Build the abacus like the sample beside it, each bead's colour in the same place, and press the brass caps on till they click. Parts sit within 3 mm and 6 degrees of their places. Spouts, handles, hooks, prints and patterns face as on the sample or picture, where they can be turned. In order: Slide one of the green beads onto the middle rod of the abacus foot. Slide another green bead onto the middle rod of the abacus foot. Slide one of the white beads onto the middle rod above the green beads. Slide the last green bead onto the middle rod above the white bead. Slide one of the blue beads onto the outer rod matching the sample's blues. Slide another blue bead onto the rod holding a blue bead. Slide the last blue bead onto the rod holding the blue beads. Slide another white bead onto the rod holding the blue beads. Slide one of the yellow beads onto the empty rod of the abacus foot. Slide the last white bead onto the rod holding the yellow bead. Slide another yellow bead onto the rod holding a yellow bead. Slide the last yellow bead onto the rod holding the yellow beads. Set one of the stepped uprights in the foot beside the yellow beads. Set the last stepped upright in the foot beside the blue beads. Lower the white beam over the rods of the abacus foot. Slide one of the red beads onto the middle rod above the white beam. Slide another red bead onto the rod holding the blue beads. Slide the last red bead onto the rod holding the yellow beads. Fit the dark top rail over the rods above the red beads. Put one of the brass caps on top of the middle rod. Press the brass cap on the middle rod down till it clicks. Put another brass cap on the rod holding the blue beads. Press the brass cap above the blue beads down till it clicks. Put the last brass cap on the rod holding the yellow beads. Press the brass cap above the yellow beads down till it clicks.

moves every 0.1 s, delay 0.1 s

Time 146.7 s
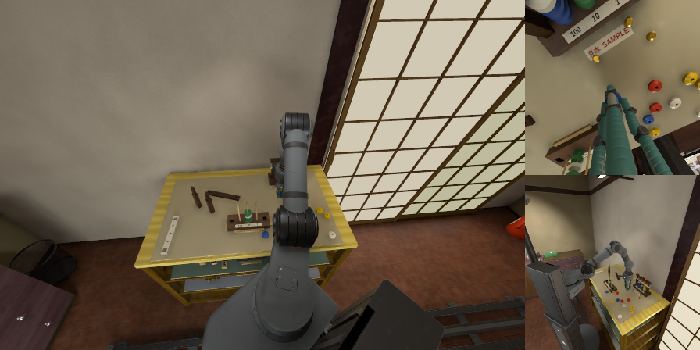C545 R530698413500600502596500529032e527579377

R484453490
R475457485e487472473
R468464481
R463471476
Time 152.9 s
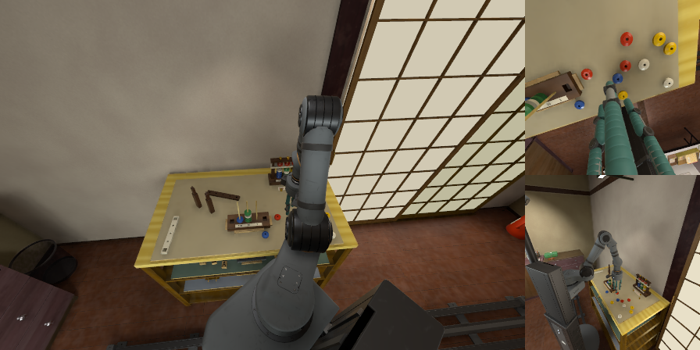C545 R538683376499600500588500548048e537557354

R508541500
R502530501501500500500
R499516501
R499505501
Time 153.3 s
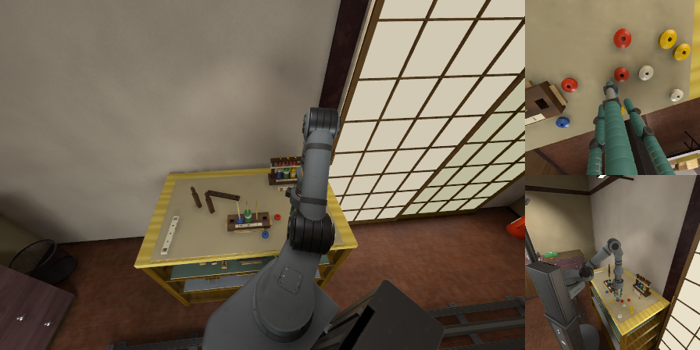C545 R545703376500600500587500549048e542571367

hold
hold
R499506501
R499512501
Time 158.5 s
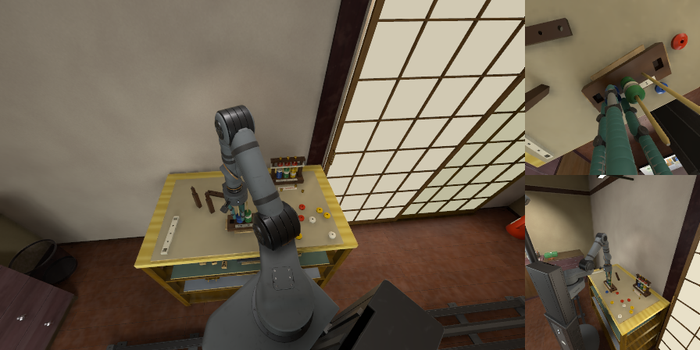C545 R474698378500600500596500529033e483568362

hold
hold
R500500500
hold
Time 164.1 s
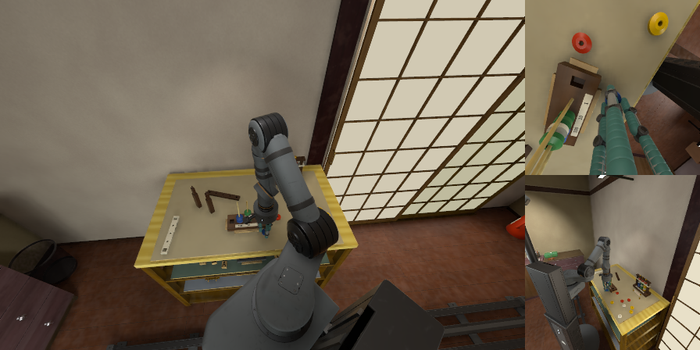C545 R506705362500600500595500468032e507569358

R495447502e535468444
R490450504500499500500e524476458
R483458509500497501500
R478468512499491500500
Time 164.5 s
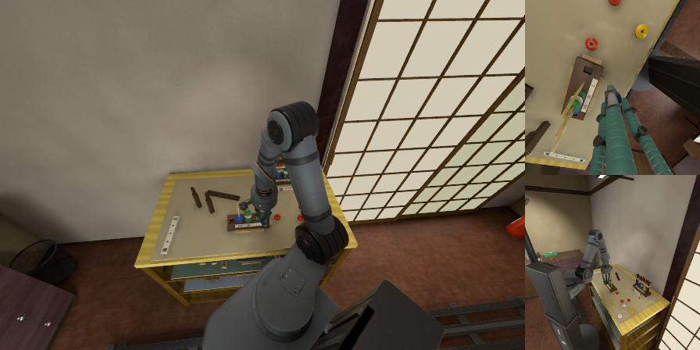C545 R503680363500600501595501468032e518554339

R477475513499485499500
R476480513500481499500
R474484514500481500500
R471488515500481500500
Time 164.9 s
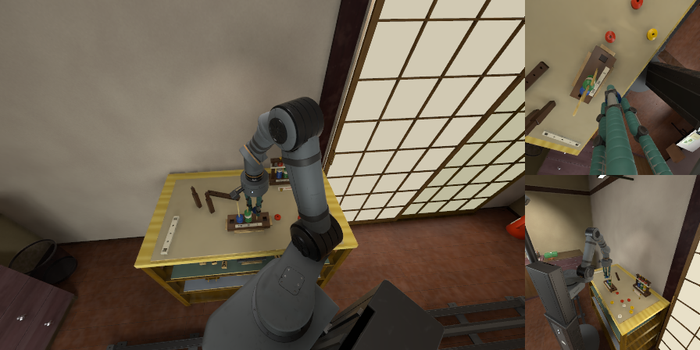C545 R494668368500600501599500487032e517551335

R471490516500481500500
R471492516500481500500
R472493515500482501500
R477501512501487500500
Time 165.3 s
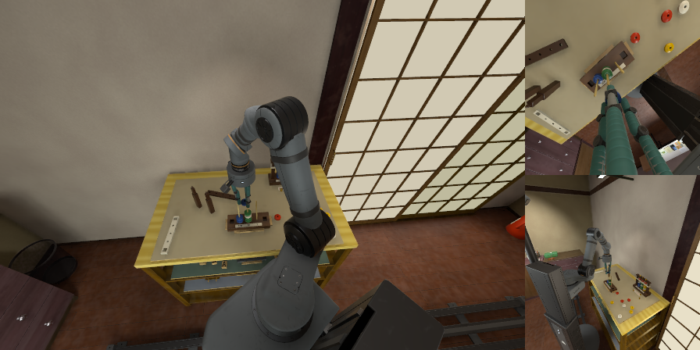C545 R482663374500600500599500516032e510552338

R484507509501493500500
R492507505501497501500
R497503502500499501500
hold
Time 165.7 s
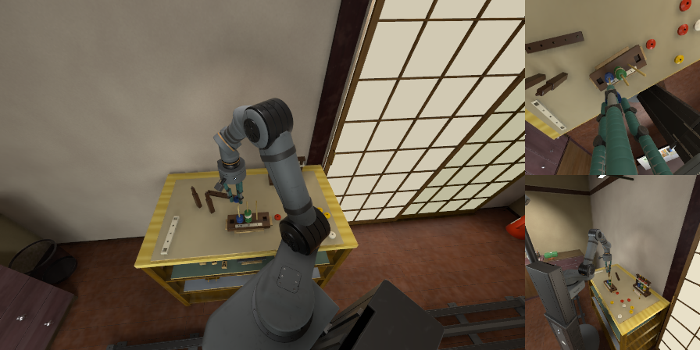C545 R475664378500600501596500529032e505555342

hold
hold
R501506499
R501512499
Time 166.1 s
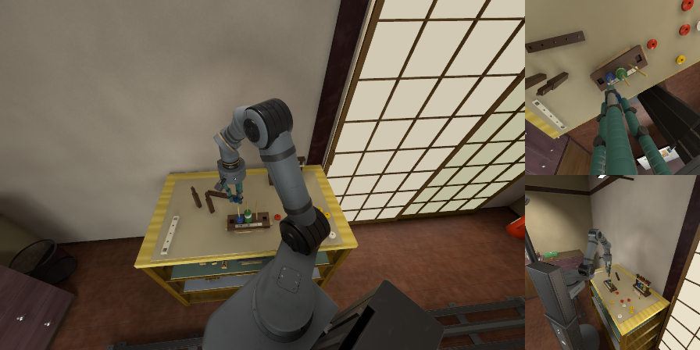C545 R474664378500600500596500529032e505555342

R500517500
R500520500
R500528500
R500536500
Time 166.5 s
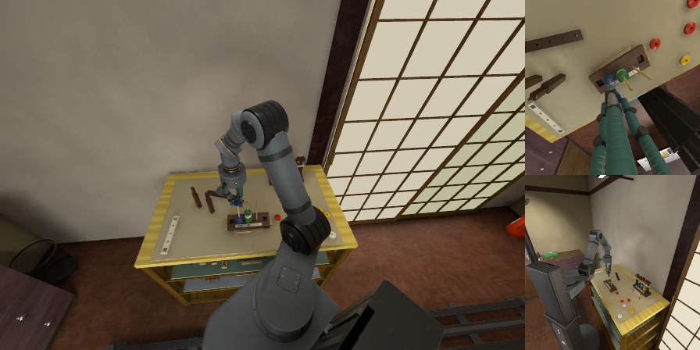C545 R474671378500600500596500529032e502558345

R500540500
R500540500e488524515
R500534500e491522512
R500525500501500501510e494517508
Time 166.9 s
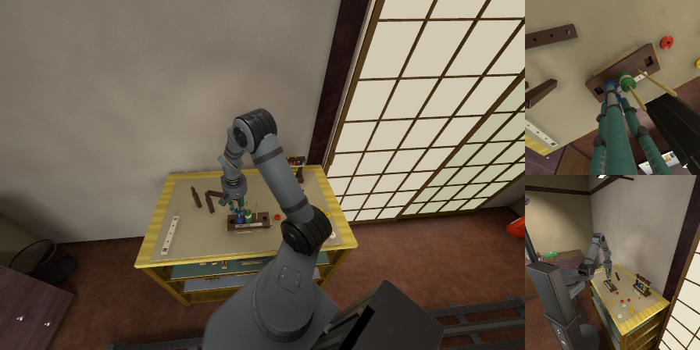C545 R474688378500600500596500529032e497566352

R500513501501500501508
R500505500
hold
hold
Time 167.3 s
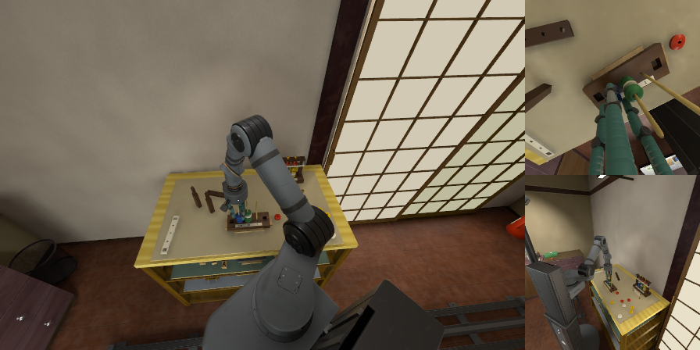C545 R474695379499600501596500529040e495571354

R500500500
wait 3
R500489500
R500477500
R500463500
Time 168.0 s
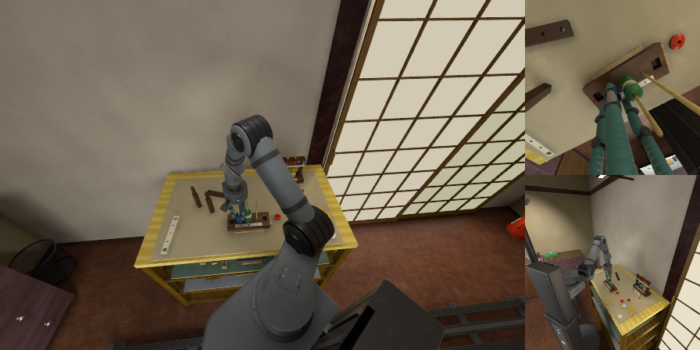C545 R474694378499600501596500529040e495570354

R501453500
R503447500
R508447500
R519455500
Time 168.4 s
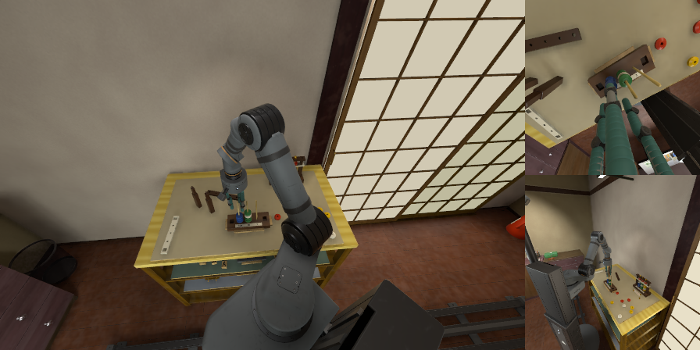C545 R475674378499600501596501529040e502559346

R531467501499500499508
R544485502
R552500503
R555510503
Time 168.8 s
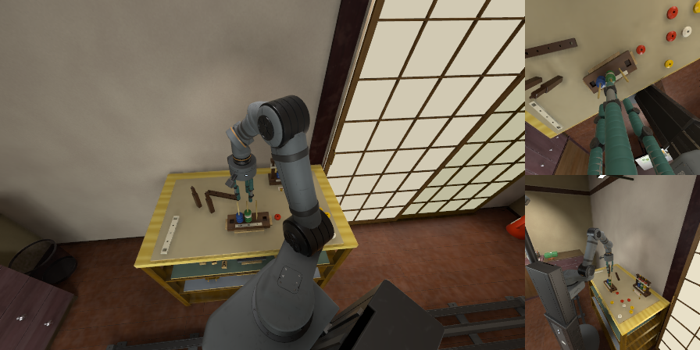C545 R484660379499600501596501529045e514552339

R554515502
R553518502
R553518502
R553517503
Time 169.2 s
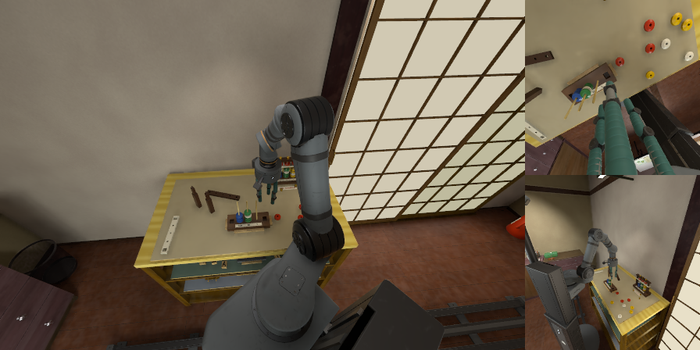C545 R510666380499600500596501529048e526552339

R552517503
R552517502
R552517502e531511505
R552518503
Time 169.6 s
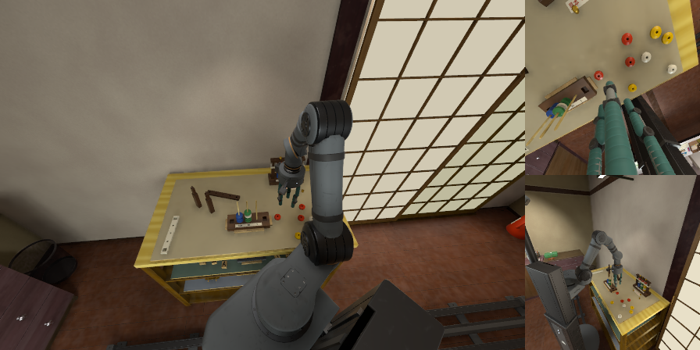C545 R533673381499600500596501529048e538555342

R551520502
R548526503
R542533503
R533540502
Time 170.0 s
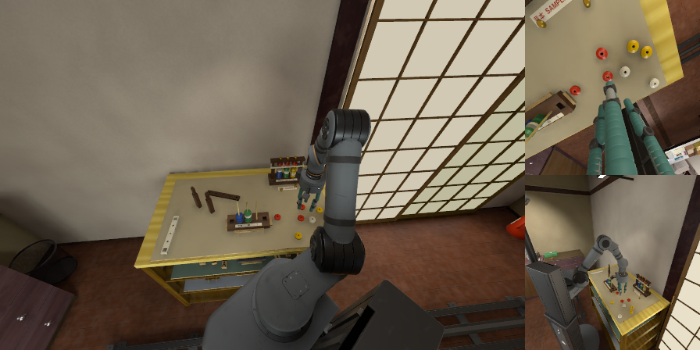C545 R555683382499600500596501529048e551562347

R524543501
R513538501e510524525
R505529501
R499516501
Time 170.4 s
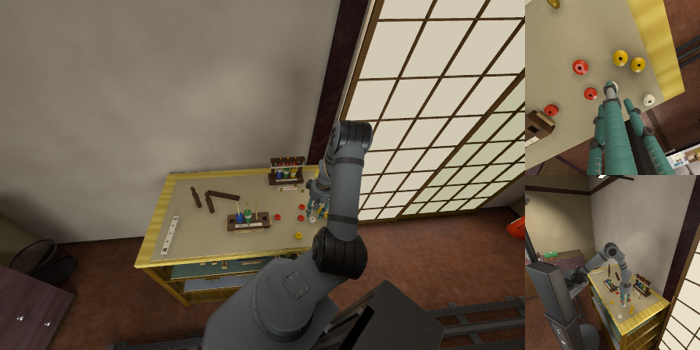C545 R566698382500600500596500529048e560574356

R499505500
hold
hold
hold
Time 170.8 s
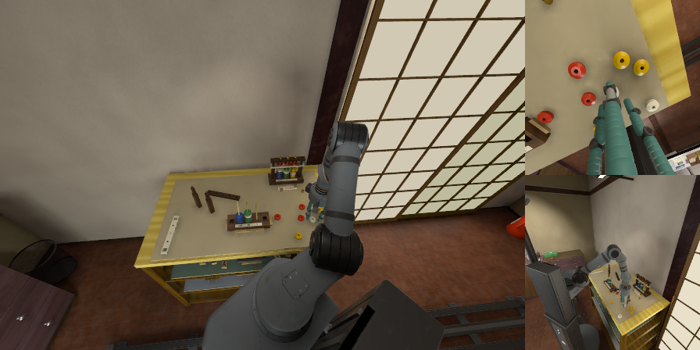C545 R567704382500600501596500529048e560576359

R500506500
R500512500
R500515501
R500515501500500500460
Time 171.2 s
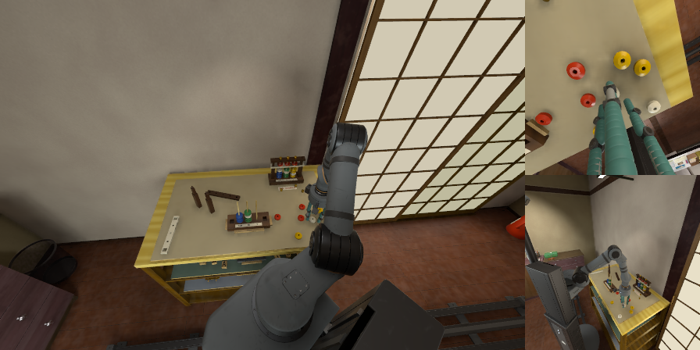C545 R566707382500600500596500529048e560578360

R500510500500500500460
R500504500501500500460
R500501500501500500460
hold
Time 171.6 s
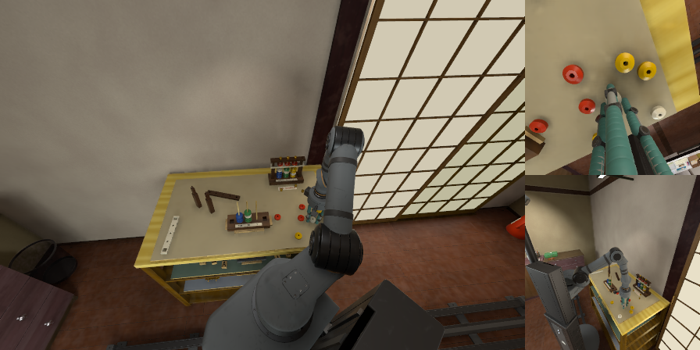C545 R566711382500600501596500529033e561582362

hold
R500490499
R498479499
R494466500
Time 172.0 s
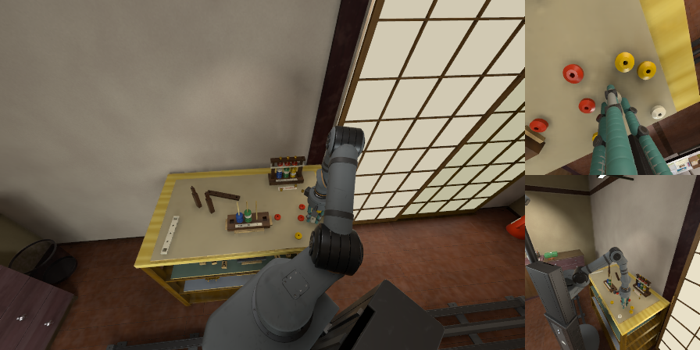C545 R566711382500600501596500529032e561581361

R489457500
R480454499
R471457498
R463464498
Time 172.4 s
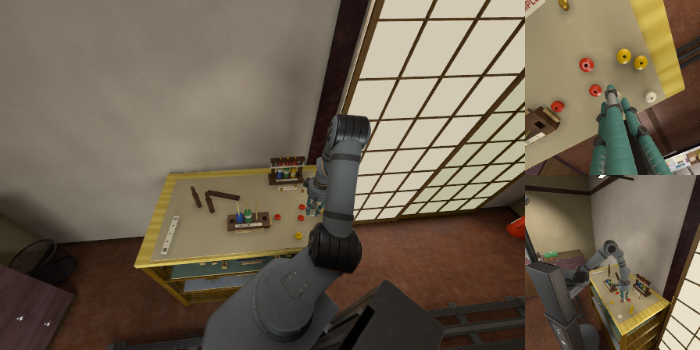C545 R562693382500600502596499529032e555567353

R457470498
R452476498
R450480498
R450482498
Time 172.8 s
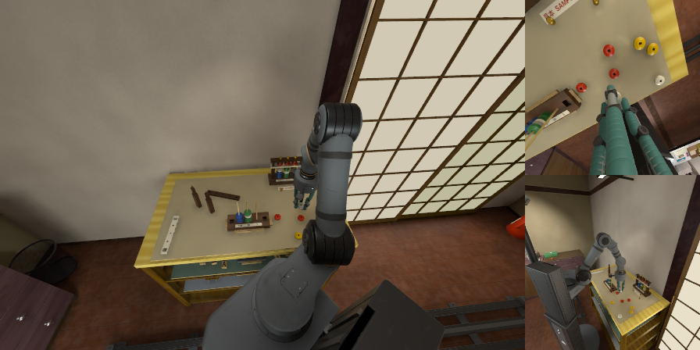C545 R547680381500600502596499529032e543557346

R450482498
R450481498
R450481498
R451482498
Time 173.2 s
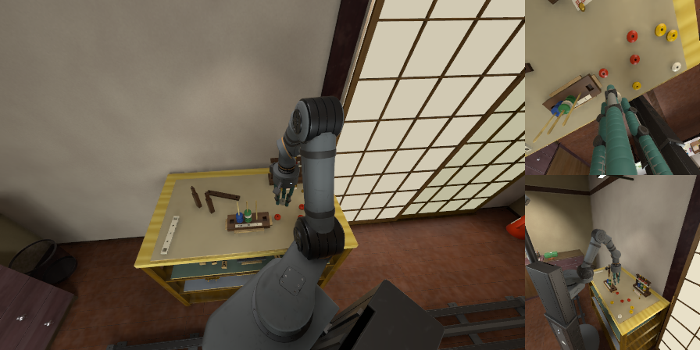C545 R525672380500600501596499529032e530552342

R450482498
R450482497
R451482498
R450482498
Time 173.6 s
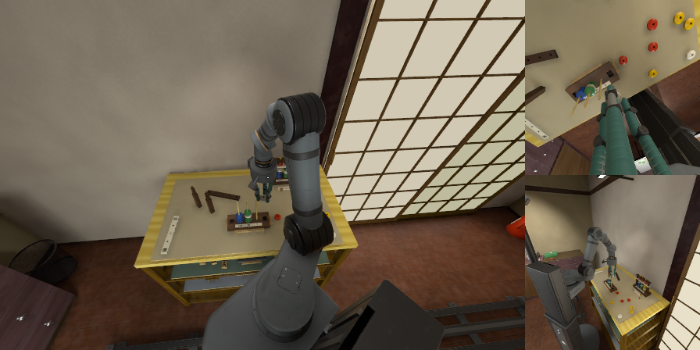C545 R501663379500600501596499529032e519550338

R451485498
R457496498
R466507498e480507508
R479516499
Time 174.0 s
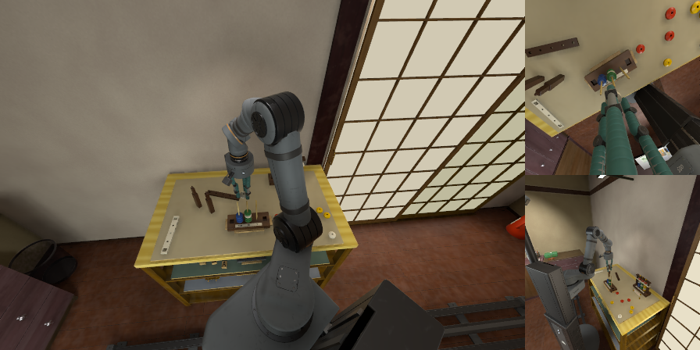C545 R480657378500600501596499529032e508550338

R491520500
R497514500
R500506500
hold
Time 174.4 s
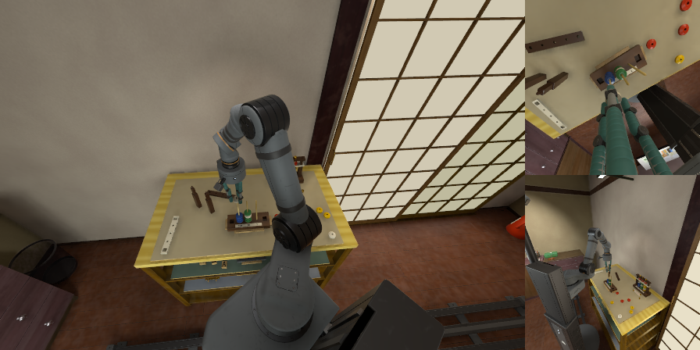C545 R474664378500600501596500529032e503553342

hold
hold
hold
R500506500
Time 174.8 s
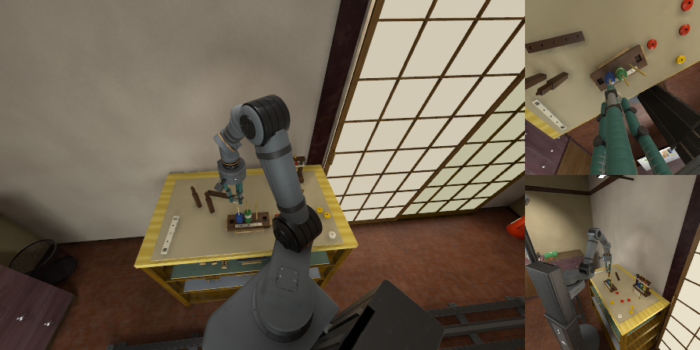C545 R474664378500600501596500529032e503553342

R500514500
R500521500
R500526501
R500535500
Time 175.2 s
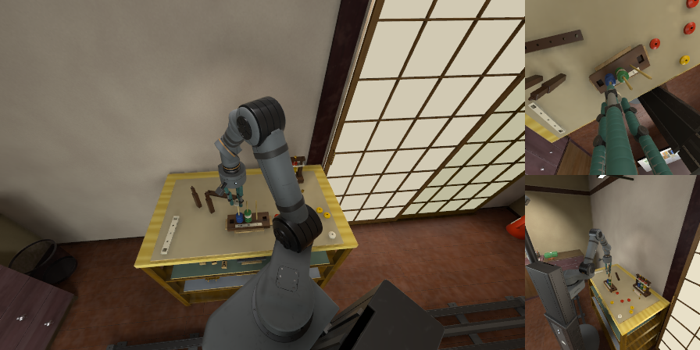C545 R474671378500600501596500529032e501555344

R500542500
R500538500
R500529500500500500510
R500516500500500500508
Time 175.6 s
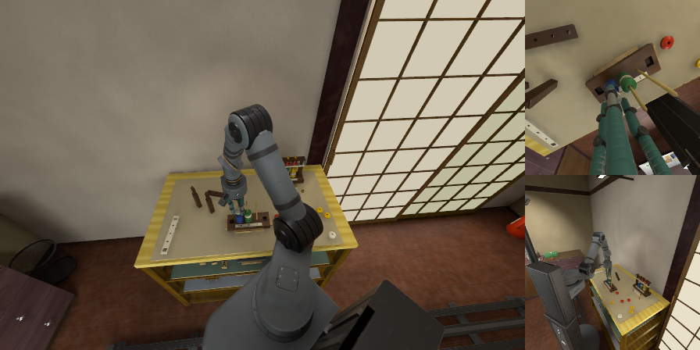C545 R474686378500600500596500529032e494563352

R500506500
R500501500
hold
hold
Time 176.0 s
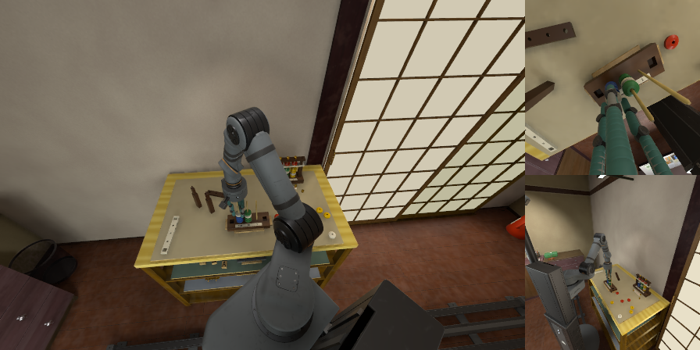C545 R474690378500600500596500529036e492566355

hold
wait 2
R500489500
R500476500
R500461500
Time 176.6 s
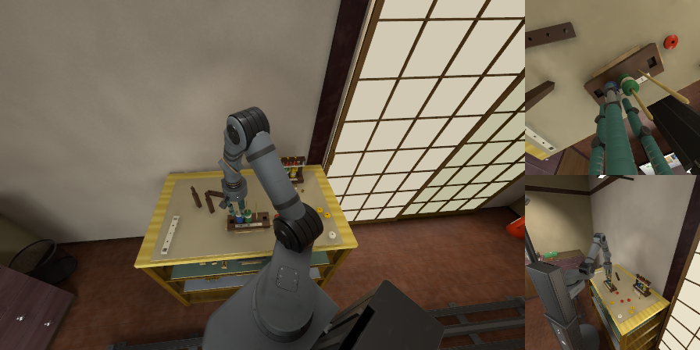C545 R474689378500600500596500529040e493564353

R501452500
R502448499
R505451498500499500500
R515465496500497500500
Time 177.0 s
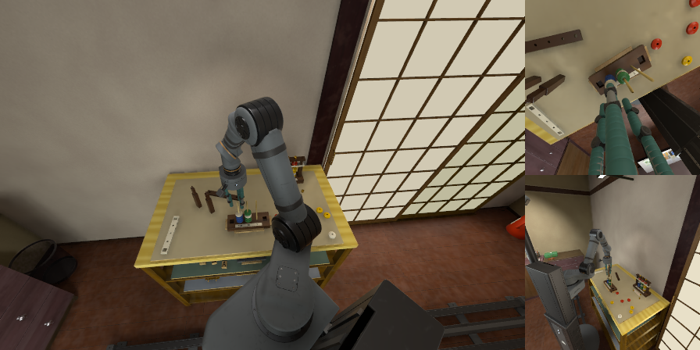C545 R474672378500600501596500529040e501554344

R527483493499494499508
R540500490499491499500
R548511488499488500500
R553516487500486500500
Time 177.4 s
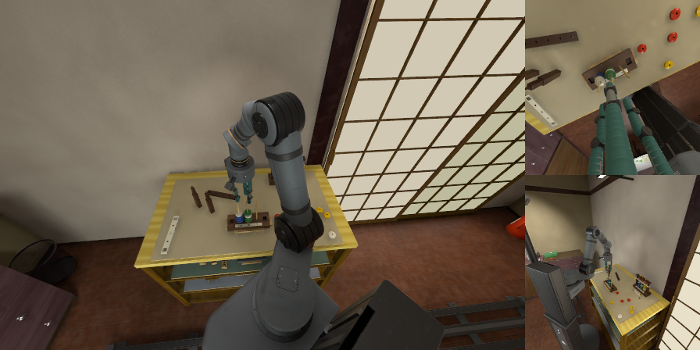C545 R485660375500600501593500537046e511549337

R553517487500486500500
R552517486500486499500e530502495
R552516486499486499500
R553516486499486500500
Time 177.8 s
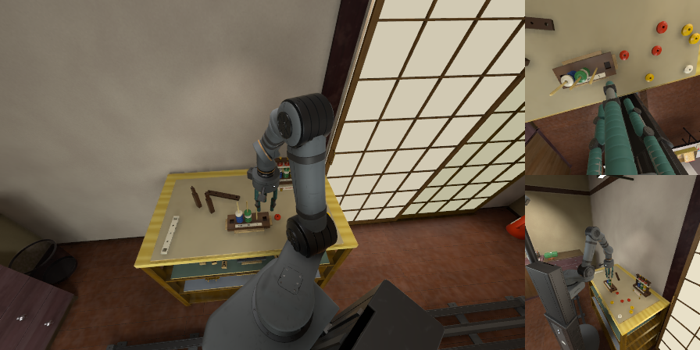C545 R505667370499600501585500553048e524549334

R552517487500486500500
R552517487500486499500e530506497
R550518487500487499500
R543526489500489499500
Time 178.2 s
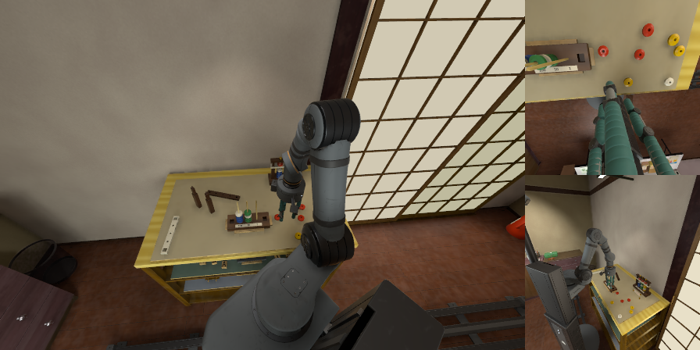C545 R531675363500600501570500572048e537551333

R533536492500492500500
R518546496
R507550499500499499500
R500543500
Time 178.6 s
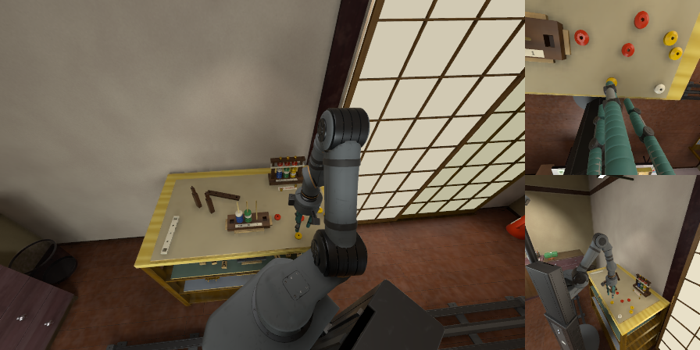C545 R545690360499600500560500580048e546560343

R498531501
R499516501
R500506500
hold
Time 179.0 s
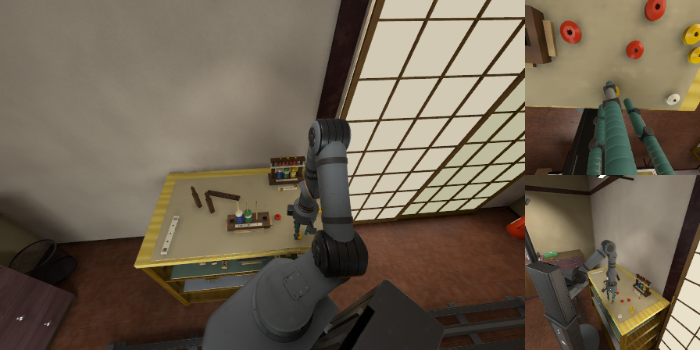C545 R545704360500600500560500580048e545572354

hold
hold
hold
R500505500
R500512500
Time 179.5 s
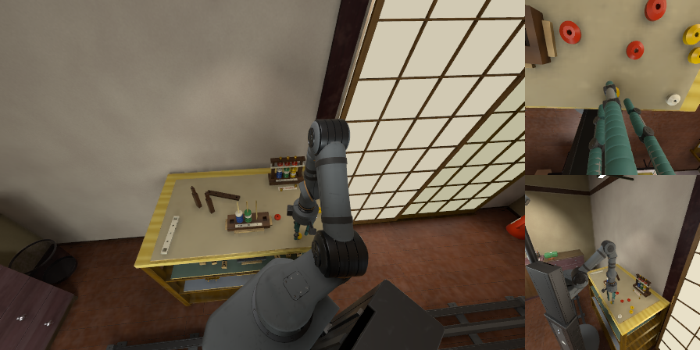C545 R545704360500600501560499580048e545572354

R500515500
R500515501500500500460
R500510500500500500460
R500504500500500500460
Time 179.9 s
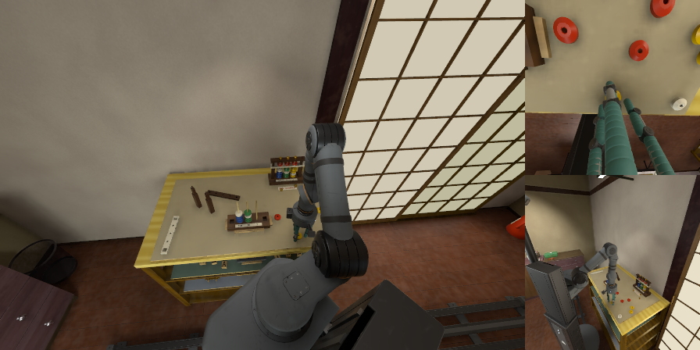C545 R545710360500600500560500580046e545577358

R500501500501500500460
R500500500
hold
hold
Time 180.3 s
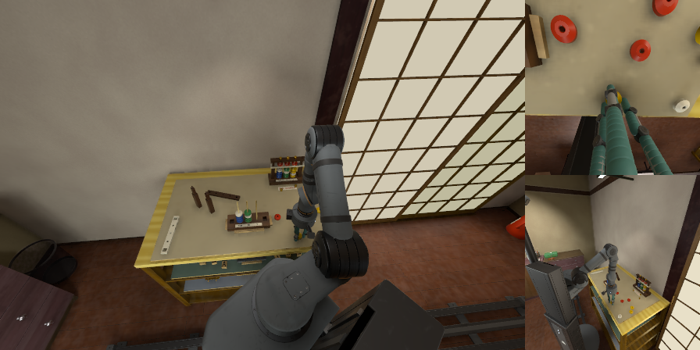C545 R545711360500600501560499580032e545578359

R498489500
R495477502
R488466505
R479459508
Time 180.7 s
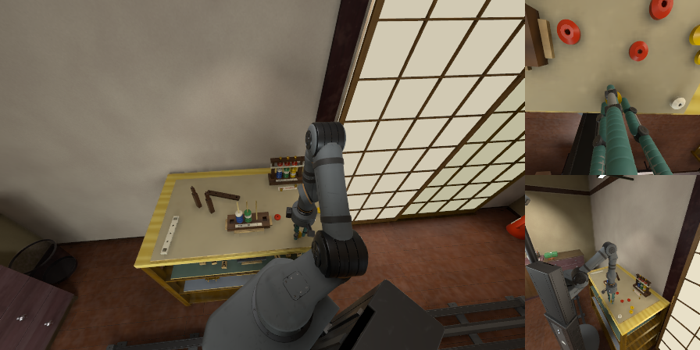C545 R544706360500600501560499580032e544574356

R469459512e478465475
R463462514
R460464516
R458465517
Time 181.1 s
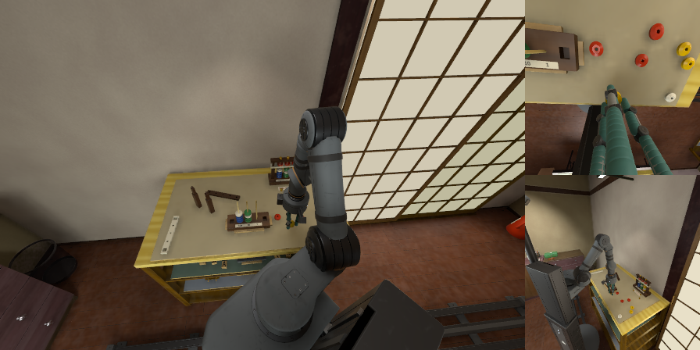C545 R535691364500600501560499580032e535559346

R457466517
R458466517
R458465517
R459466516
